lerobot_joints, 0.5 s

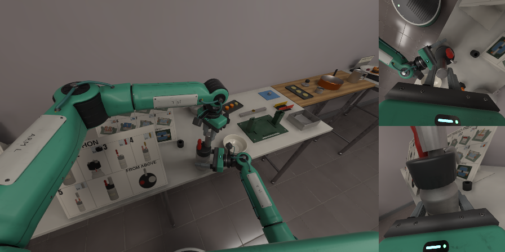R joints 5 12 -6 93 -89 67 -81, 555 -97 69, 30 94 -14, 95 -30 1, 69. L joints 91 0 -95 81 -89 85 -154, 553 -133 233, 1 0 -100, 82 57 0, 28. Torso joints 771. Base. Camera 137 -10 705, 71 -7 -70, -10 -100 0
{"right_j1.pos": 4.6, "right_j2.pos": 11.9, "right_j3.pos": -6.1, "right_j4.pos": 92.8, "right_j5.pos": -89.3, "right_j6.pos": 67.0, "right_j7.pos": -80.5, "right_grip.pos": 62, "left_j1.pos": 91.0, "left_j2.pos": -0.1, "left_j3.pos": -95.2, "left_j4.pos": 81.1, "left_j5.pos": -88.8, "left_j6.pos": 84.6, "left_j7.pos": -154.0, "left_grip.pos": 26, "t1.pos": 770.8, "forward.pos": 0.0, "left.pos": 0.0, "turn_left.pos": 0.0}

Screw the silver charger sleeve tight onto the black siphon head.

{"right_j1.pos": 4.8, "right_j2.pos": 12.0, "right_j3.pos": -6.1, "right_j4.pos": 92.5, "right_j5.pos": -89.2, "right_j6.pos": 67.2, "right_j7.pos": -80.3, "right_grip.pos": 52, "left_j1.pos": 90.8, "left_j2.pos": -0.1, "left_j3.pos": -95.2, "left_j4.pos": 81.2, "left_j5.pos": -88.9, "left_j6.pos": 84.8, "left_j7.pos": -165.1, "left_grip.pos": 37, "t1.pos": 770.5, "forward.pos": 0.0, "left.pos": -0.1, "turn_left.pos": 0.0}
